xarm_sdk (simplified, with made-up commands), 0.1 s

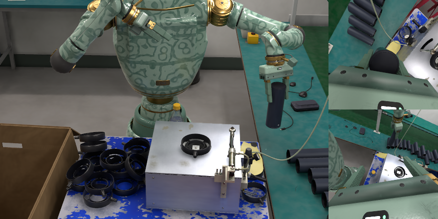R 396 -22 478, 8 79 -61, 89 22 40, 110. L 523 380 284, 31 8 -95, 25 -97 0, 56. Camera 2119 -173 1222, -85 8 -52, 9 100 0
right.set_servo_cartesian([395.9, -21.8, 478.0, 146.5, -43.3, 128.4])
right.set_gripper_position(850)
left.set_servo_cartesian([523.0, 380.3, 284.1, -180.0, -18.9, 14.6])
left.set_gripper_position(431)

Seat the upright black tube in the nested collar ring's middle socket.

right.set_servo_cartesian([395.8, -22.0, 477.8, 146.5, -43.4, 128.4])
left.set_servo_cartesian([553.0, 343.0, 310.5, -180.3, -19.2, 11.7])
left.set_gripper_position(356)
